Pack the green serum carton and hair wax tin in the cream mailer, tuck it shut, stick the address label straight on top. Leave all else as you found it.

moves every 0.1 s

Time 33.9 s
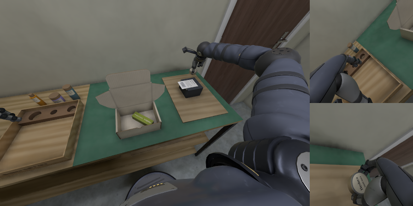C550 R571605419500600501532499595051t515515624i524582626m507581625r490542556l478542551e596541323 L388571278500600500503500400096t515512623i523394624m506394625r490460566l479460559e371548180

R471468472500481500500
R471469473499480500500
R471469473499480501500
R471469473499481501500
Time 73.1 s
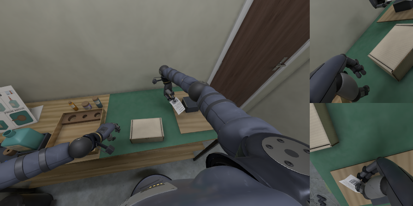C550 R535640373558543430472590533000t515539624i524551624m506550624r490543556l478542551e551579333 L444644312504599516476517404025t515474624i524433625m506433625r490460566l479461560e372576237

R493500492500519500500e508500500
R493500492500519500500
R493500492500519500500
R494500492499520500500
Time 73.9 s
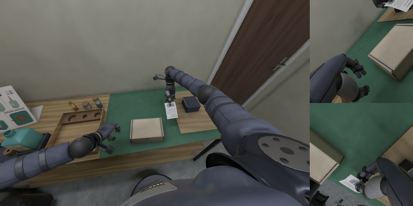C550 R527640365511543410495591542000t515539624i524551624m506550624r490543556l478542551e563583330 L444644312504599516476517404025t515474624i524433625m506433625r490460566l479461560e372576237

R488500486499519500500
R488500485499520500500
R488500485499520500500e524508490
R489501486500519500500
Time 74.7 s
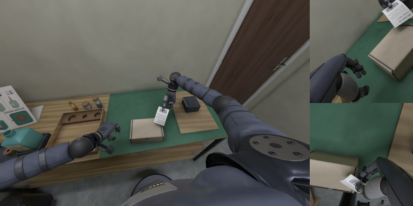C550 R515640353459541418518591537000t515539624i523551624m506550624r490543556l478542551e582591321 L444644312504599516476517404025t515474624i524433625m506433625r490460566l479461560e372576237

R488500485499519500500
R489500485499520500500
R489501485500520500500
R488500485500519501500
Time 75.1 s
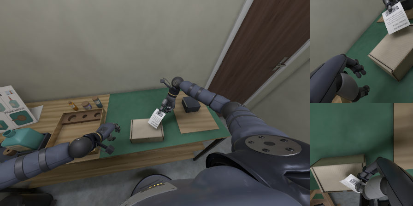C550 R509640347438541433528591530000t515539624i523551624m506550624r490543556l478542551e590594314 L444644312504599516476517404025t515474624i524433625m506433625r490460566l479461560e372576237

R488500485499519501500
R488501484499519500500
R488501484500519500500
R488500484500519501500
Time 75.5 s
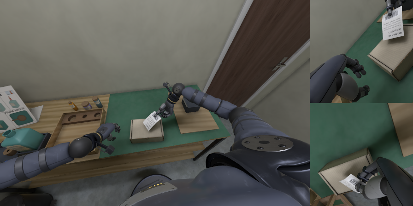C550 R503641341421540453534592521000t515539624i523551624m506550624r490543556l478542551e596596309 L444644312504599516476517404025t515474624i524433625m506433625r490460566l479461560e372576237

R487500484499519501500
R487501484499519500500e509501491
R488501485500519500500
R489500486500518500500
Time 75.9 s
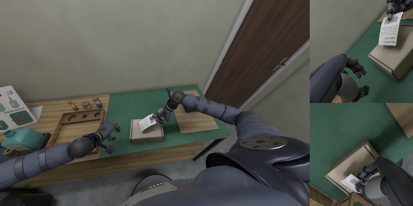C550 R497641335411540477538592511000t515539624i523551624m506550624r490543556l478542551e600597304 L444644312504599516476517404025t515474624i524433625m506433625r490460566l479461560e372576237

R491500488499514501500
R493500492499509501500
R496500496500505500500
hold
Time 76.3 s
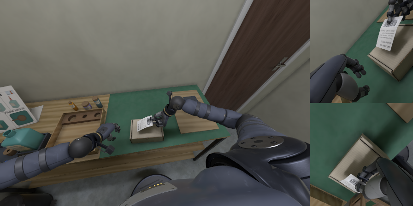C550 R494641332408539491539592504000t515539624i523551624m506550624r490543556l478542551e601599302 L444644312504599516476517404025t515474624i524433625m506433625r490460566l479461560e372576237

Rt500508497
hold
R500501500500500499500
R500507501503500496500
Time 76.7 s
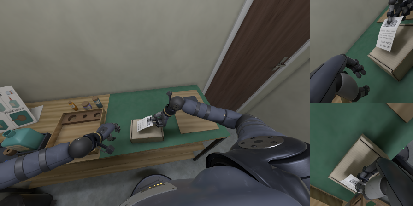C550 R494641332409539491539592504000t515539624i523551624m506550624r490543556l478542551e600599302 L444644312504599516476517404025t515474624i524433625m506433625r490460566l479461560e372576237

R499512501506500493500
R499514501505500494500
R499512501 L501500501
R501510500501500499500 L509501505499500500500
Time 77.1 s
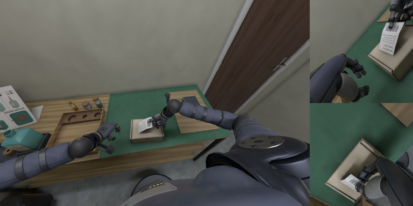C550 R494646333412546493546588510000t515539624i523551624m506550624r490543556l478542551e598601302 L444644312504599516476517404025t515474624i524433625m506433625r490460566l479461560e372576237

R502507500500500499500 L519502511497500500500e510502526
R503505501500500498500 L531503519494501500500
R504505502500500497500 L538504525493501500500
R504506501500501497500 L542505527492500500500
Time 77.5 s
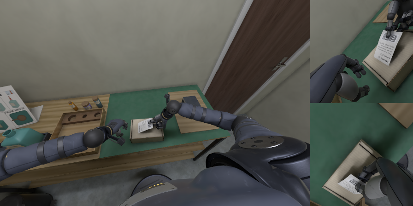C550 R495649333413549494548587510000t515539624i523551624m506550624r490543556l478542551e598601302 L456645319505599509475510404025t515474624i524433625m506433625r490460566l479461560e379577253

R503507500500501497500 L542505525493500499500e534503545
R502507499501500497500 L536508520495500499500
R501506500501499497500 L529512515497500500500
R500506499500500498500 L523516511
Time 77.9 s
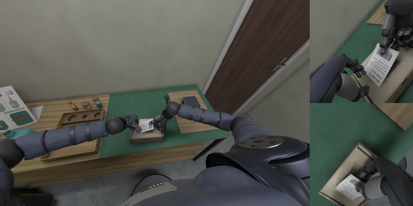C550 R496653333415553494552585511000t515539624i523551624m506550624r490543556l478542551e596602302 L471649328505600500475502403025t515474624i524433625m506433625r490460566l479461560e392580268

R500504500500500498500 L519518509
R500503500 L513517506
R500501500 L507514503
L502513501500500500500
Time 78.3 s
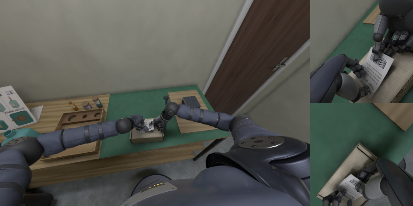C550 R496654333416554494553584510000t515539624i523551624m506550624r490543556l478542551e596603302 L477656331505600500475501403025t515474624i524433625m506433625r490460566l479461560e399586271

L500512499e503504501
L500507499
hold
Lt500495499i500501500m500501500r500500499l500500499
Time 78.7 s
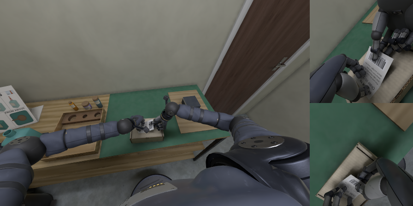C550 R496654333416554494553584511000t515539624i523551624m506550624r490543556l478542551e596603303 L478658331505600501475502403024t515474624i523434625m506434624r490460566l479461560e400586272

Lt501490498i500503500m500503500r500500497l501500497
L499506498t501487497i500504499m500504499
Lt501492498r500500497
R500499501t500504499i500498499m500497499 L499507497t499508502i501497501m500497502r500500502l500500502
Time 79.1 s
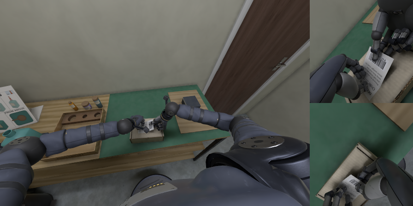C550 R496654333416554494553584511000t515539624i523551624m506550624r490543556l478542551e596603302 L478658331506600501475503403010t516463622i523436624m506438623r490460563l479461557e400586272

R499498500t501500500i500499500m500500501 L499509497i501496502m500495503l500500502
R498497500t500498500i500502500m500502500 Lm500493503
R500501501t500497500i500503500m500503500 L500500501500500500500t499508502i501495502m501493503l500500501
Rt500496500i500504500m500504499 Lt499508501i501495501m501492502
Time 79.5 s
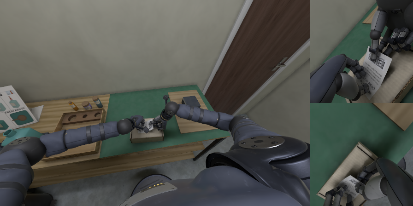C550 R495653333416554494553584511000t515537624i523552624m506552625r490543556l478542551e596603303 L478657332506600502476503403021t515471624i524435625m506435625r490460565l479461559e400586272

Rt500492500i501511501m500511500r500499502l500499501 Lt500505501i501495501m501493503
Rt500494500i501512500r500498506l500500503 Lt500501500m500495502r500500501
Ri500512500r500499504l500499503 Li500497500
Ri500509500r500499503l501498506 Lt500498500
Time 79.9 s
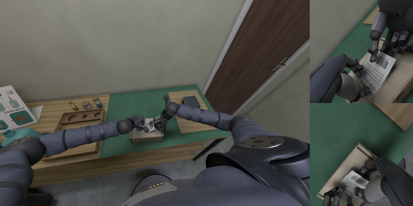C550 R496653333416554494553584511018t515530624i524564624m506563625r490541560l478541553e596603303 L478657332506600502475503403028t515475625i524431626m506432626r491460566l479461559e400586272

Rm500502501r500499505
Ri500499501l500500503 Li500502500
R499498501i500496501r500500504l500500502 L499507498499500500500i500503500
R498495501 L498512496498500501500m500497501
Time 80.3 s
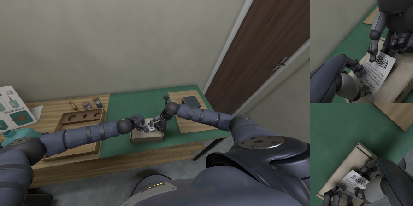C550 R496653333416554494553584511021t515530624i524567626m506564625r490540565l478540558e596603303 L478657332506600502475504403026t515474625i524432626m506432625r491460566l479461559e400587272

R498494501i500497500m500502501 L498514495t500499499
R499496501m500501500
R501499502l501500501 Lm500498502
R503500502m500499499 Lm500499502
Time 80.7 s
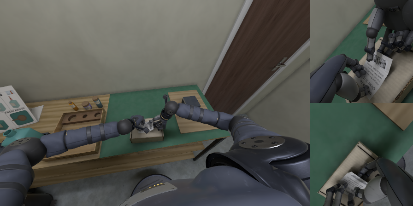C550 R495651333416554494553584511021t515530624i524565626m506566626r490540566l478539559e595602304 L478658332506600503475504403026t515474624i524433626m506432625r491460566l479461559e400587272

R508500503i500498499
R512499503
R516498503
R522497504i500497499m500498500 Lt500499501i500501500
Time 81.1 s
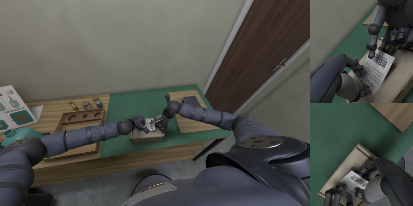C550 R498651333416554494553584511021t515530624i524566626m506566626r490540566l479539560e599601303 L479658331507600503475504403024t516472624i524433626m507432625r491460566l479461559e401587272

R523497504 Lt499500501m500499503
R522496504i500497499 Lt499501501
R517495504m500498499 L495513499497499501500t498503501i499500500m500497503
R511497503 Li499499500m500496503
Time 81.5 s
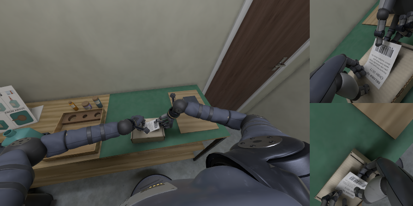C550 R506649334416554494553584511019t515530624i524563625m506564626r490540566l479539560e604596301 L479658332506600502475504403021t516471624i524435625m506435625r491460566l479461559e400587272

R505499502m500500499 L495513498t498503500i499498500
Rm500501500 Lt498503500i500498500m500495503
Lt498504500m500494503
Ri499501500
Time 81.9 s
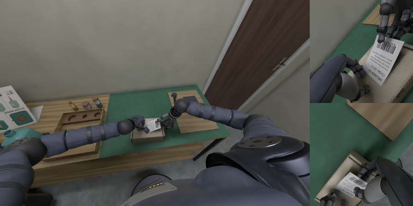C550 R507649334416554494553584511018t515530624i524562625m506564625r490540566l479539560e605595300 L478658332506600502475503403022t516472624i523433625m506436624r491460566l479461559e400587272

Lt497504501i501500500m500493504
Lm500492504
R498501502i500501500 Lt497505501
R497501503 Lm500492504
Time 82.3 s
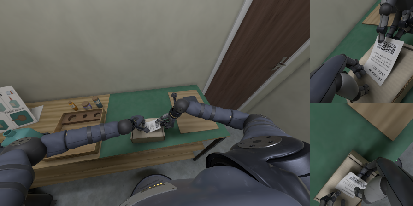C550 R507649335416554494553584511019t515530624i523564625m506564625r490540566l479539560e605595301 L478658332506600502475503403022t516471624i524433625m506435624r491460566l479461559e400587272

Lm500491504
Ri501501500 Lt496506501
R499501502 Lt496507501
Lm500490504
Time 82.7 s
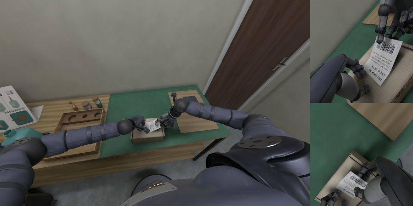C550 R507649335416554494553584511019t515530624i524565625m506564625r490540566l479539560e605595301 L478658331506600502475503403022t515472624i524433625m506435624r491460566l479461559e400587272

Lm500490504
Lt497507501m500490505
Rt500503500i500502500m500496500 L495512499t497510501i500497500m500487505
Rt500504500 L495507499m500486505
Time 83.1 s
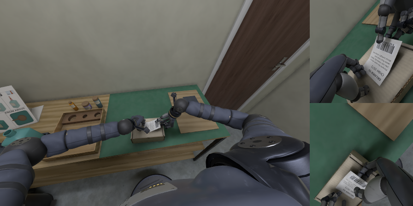C550 R507649335416554494553584511018t515531624i524566625m506562625r490540566l479539560e605595301 L479658331506600501475503403027t514475624i524432625m506434625r491460566l479461559e400587272

Rm500495500 L494501499t497510501
Rt500503500m500495500 L492492499t500504500m500486504
Rt500503500i500501500m500495500 L489485500t502496500e490486499
Rm500495500 L486480496500500498500t503494499m500500499e483484494
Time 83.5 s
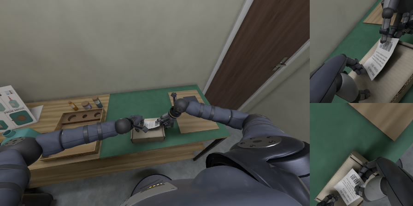C550 R507649334416554494553584510012t515535624i524567625m506557625r490540566l479539560e605595300 L476654330505600500476501403041t513481625i524430625m506420629r491460566l479461559e398584271

Rt500503500m500495500 L481480492501500497500m500509497e478486487
Rt500503500i500501500m500495500 L481484489501500497500m500510497
Rm500496500 L483489491501500497500t500499500
Rt500503501 L490495496m500503499
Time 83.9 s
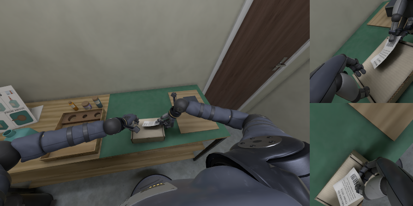C550 R507649335416554494553584511007t515538624i524568625m506551625r490540566l479539560e605595300 L469647327509600502476504403031t515476624i524430625m506430626r491460566l479461559e389580265

R500500500t500503501i500501501
R499492500t500504500
R496484500t500502499i499500500m500498499 L501500500
R490480498t500505497i499497499m500496498r500500498l500500498 L500500499
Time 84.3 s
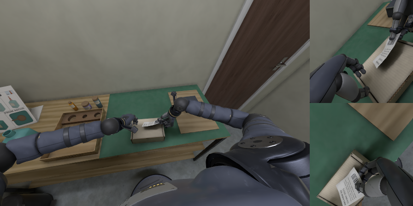C550 R506646334416554494553584510004t516541625i524569626m506551626r490540566l479539560e605595301 L468647326510599502476504403030t515476624i524430625m506431625r491460566l479461559e388579264

R483481497499500500500t500504498r500500497
R477487496497500499500t500505498l500500497
R475493496496500499500t499503499m500498499r500500497
R477497496497500500500r500500497l500500498
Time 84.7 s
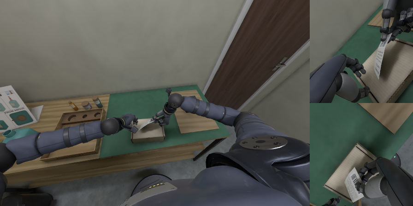C550 R498640333417555492554584508001t516541624i523566625m507550625r491540563l479540557e598598306 L468647326510599502476504403030t515476624i524430625m506431625r491460566l479461559e388579264

R482498497498500500500l500500498
R490499498r499501498l500501498
hold
hold
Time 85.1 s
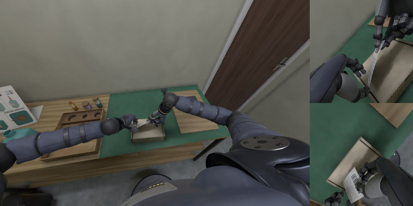C550 R493639332417555491554584506001t516541624i523566625m507550625r490541560l478540554e593601307 L468647326510599502476504403030t515476624i524430625m506431625r491460566l479461559e388579264

hold
hold
hold
R501500499
hold
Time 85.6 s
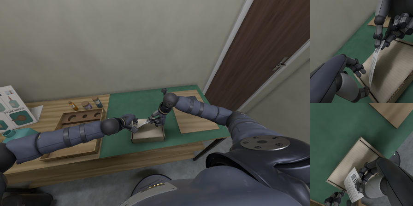C550 R493639332417555491554584506001t516541624i523566625m507550625r490541560l478541554e593600307 L468647326510599502476504403030t515476624i524430625m506431625r491460566l479461559e388579264

R501500499
hold
hold
Rt499502499i498498500
Ri499498500
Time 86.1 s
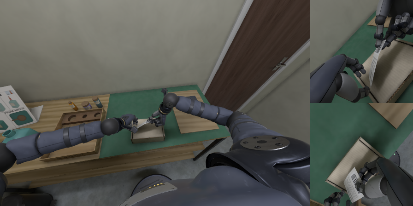C550 R493639332417555491554584506001t516541624i523566625m507550625r490541560l478541554e593600307 L468647326510599502476504403030t515476624i524430625m506431625r491460566l479461559e388579264

Ri499498500
Ri500498500
Ri500498500
Ri500498500
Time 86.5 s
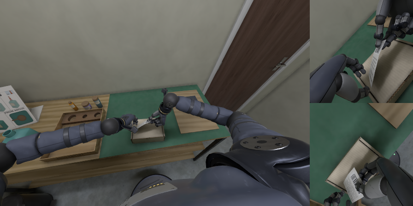C550 R493639332417555491554584506001t516541624i522564625m507549625r490541560l478541554e593600307 L468647326510599502476504403030t515476624i524430625m506431625r491460566l479461559e388579264

Ri500498500
hold
hold
R500499499505498499500
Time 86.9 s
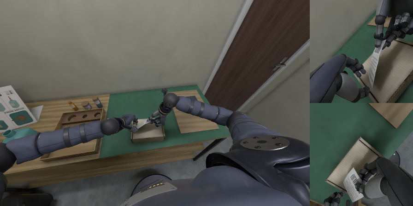C550 R493639332417555491554584506000t516541624i522563625m507549625r490541560l478541554e593600307 L468647326510599502476504403030t515476624i524430625m506431625r491460566l479461559e388579264

R500499498510496499500e503496501
R500500498514495498500
R500500498516495498500
R500500497516495498500
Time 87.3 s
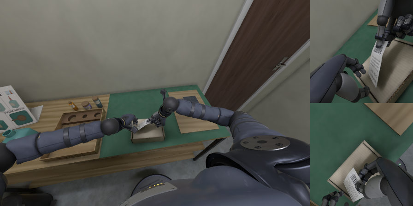C550 R493639331418558496555579525000t516541624i522563625m507549625r490541560l478541554e594600307 L468647326510599502476504403030t515476624i524430625m506431625r491460566l479461559e388579264

R500501497516494498500
R500501497516494498500
R501501497516495498500
R500500497517495499500
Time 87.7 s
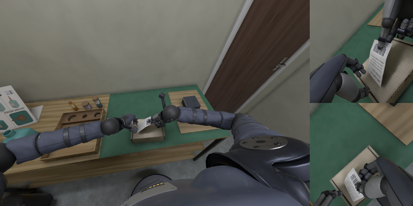C550 R493640330420560504554569548000t516541624i522563625m507549625r490541560l478541554e596601305 L468647326510599502476504403030t515476624i524430625m506431625r491460566l479461559e388579264

R500500497516494499500
R500500497514495498500
R500500498511497498500e501509489
R500500499506498499500
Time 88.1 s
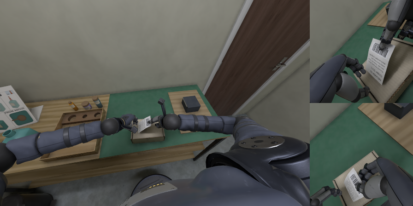C550 R493640330421560511552556565000t516541624i522563625m507549625r490541560l478541554e597603301 L468647326510599502476504403030t515476624i524430625m506431625r491460566l479461559e388579264

hold
hold
hold
R498502501500501500500 Lt500498499m500501499
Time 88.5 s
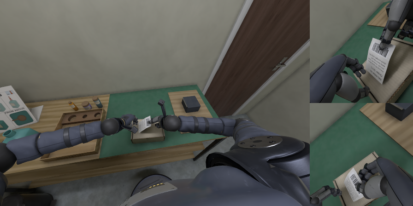C550 R493640330421560511551555566000t516541624i522563625m507549625r490541560l478541554e597604300 L468647326510599502476504403030t515476624i524430625m506431625r491460566l479461559e388579264

R496504501500502500500 Lt501494499i499502500m500503499r500500499l500500499
R497506500 Lt500499500i500499500m500501500r499500500l501500500
R499506500 Lt500497500i500501500m500502500r500500499l500500499
R502506500 Lt500501501i500502501m500501501r500500501l500500501
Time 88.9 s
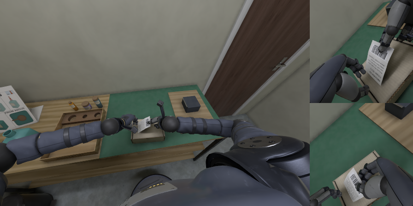C550 R492642330421560512552555565000t516541624i522563625m507549625r490541560l478541554e596605300 L468647326510599502476504403026t515473624i524431625m506432625r490460566l479461559e388579264

R504507500500500499500 Lt500498500i500501500m500501500r500499500l500500501
R506508500500500498500 Lt500501500i500502500r500500501
R507509500500500497500
R507510501500500496500
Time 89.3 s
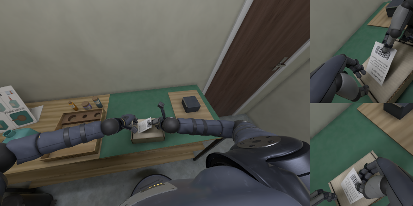C550 R494645330423562512554554565000t516541624i522563625m507549625r490541560l478541554e597605299 L468647326510599502476504403024t515473624i524433625m506434625r490460567l479461560e388579264

R506512501500500496500 L501500500500500499500
R505513500500500497500 L507503502500500496500
R504512500501500497500 L513507504500500493500r500500499
R503510500501500497500 L518511506501500491500
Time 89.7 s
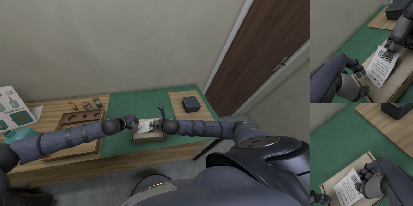C550 R497651330426566513556550565000t516541624i522563625m507549625r490541560l478541554e597606298 L471649327515599502476505403025t515473624i524433625m506434625r490460567l479461560e389582264

R502508500500500498500 L519513506501501490500
R501505500 L517515505
R500503500500500499500 L514516505501500498500
L509515503
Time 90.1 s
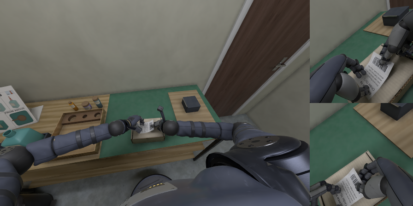C550 R497654330428568513557549566000t516541624i522563625m507549625r490541560l478541554e596607297 L479655330524597502476508403025t515473624i524433625m506434625r490460566l479461560e394589264

L504512501e505506502
L501511500
L499512500
L499512499
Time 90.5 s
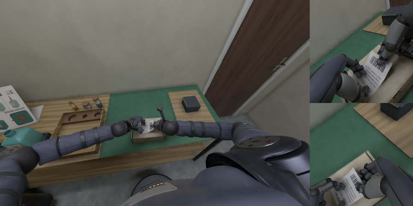C550 R497653331428568513558549566000t516541623i522562625m507550625r490541560l478541554e596607298 L480657331525597503476509403025t515474624i524433625m506433625r490460566l479461560e396590266

L499512499t500498500i500501500m500501500l500500499
Lt501494499i500504499m500503499r500499498l500500498
Lt501490498i499505499m500505499r500500497l501500497
Lr500500497
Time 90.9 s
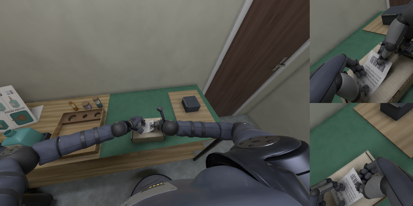C550 R497653331428568513558549566000t516541623i522562625m507550625r490541560l478541554e596607298 L480657331524597503476509403021t515472623i524437625m506435624r490460564l479461558e395590266

Lr500500497l501500497
Rt499496500i500498500m501503500 Lr500500497
Rt500497500m501503500 Lt499501501i500499500m500499502r500500497l500500498
Rt501497499 Lt499502501r500500497l500500498
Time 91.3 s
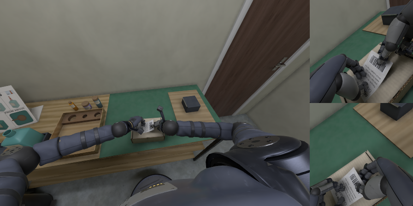C550 R497653331428568513557549566002t516539623i522562625m507550624r490541560l478541554e596607298 L480658331524597504476510403012t517465622i523438624m506438623r491460561l479461555e395590266

Rt500495500i499498500m501503500 Lt499504502r499499498l500499498
Rt499493501i499498500m501503501 Lt499505502i501498501m500498502l500499499
Rt498492501m500504501 Lt499506502r499499501l500499501
Rt498492501m500505502 Lm500497502r500500502l500500502
